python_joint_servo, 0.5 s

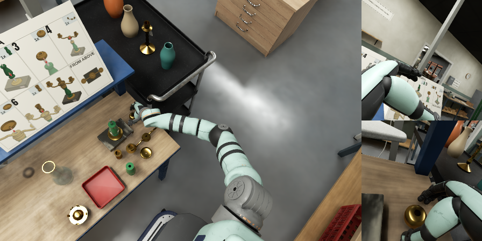R joints 31 46 -38 76 38 -58 103, 577 -359 875, 25 27 -93, 73 -68 0, 60, tips 13 4 105, 20 74 105, 5 80 105. L joints 35 68 8 111 132 -48 65, 432 229 1434, -3 -100 -6, -96 4 -27, 81, tips 13 10 103, 18 -89 104, 3 -89 105. Torso joints 356. Base. Camera 188 -22 1952, 17 -39 -91, -80 -59 11
right.servo_j([0.546, 0.808, -0.655, 1.318, 0.657, -1.020, 1.795])
right.gripper.move(0.060)
right.move_thumb(0.013, 0.004, 0.105)
right.move_index(0.020, 0.074, 0.105)
right.move_middle(0.005, 0.080, 0.105)
left.servo_j([0.603, 1.187, 0.147, 1.942, 2.298, -0.834, 1.135])
left.gripper.move(0.081)
left.move_thumb(0.013, 0.010, 0.103)
left.move_index(0.018, -0.089, 0.104)
left.move_middle(0.003, -0.089, 0.105)
torso.move(0.356)
base.move(0.000, 0.000, 0.000)

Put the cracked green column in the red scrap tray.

right.servo_j([0.491, 0.899, -0.606, 1.522, 0.704, -1.104, 1.903])
right.gripper.move(0.058)
right.move_thumb(0.013, 0.003, 0.105)
right.move_middle(0.006, 0.075, 0.106)
left.servo_j([0.603, 1.190, 0.151, 1.944, 2.299, -0.834, 1.138])
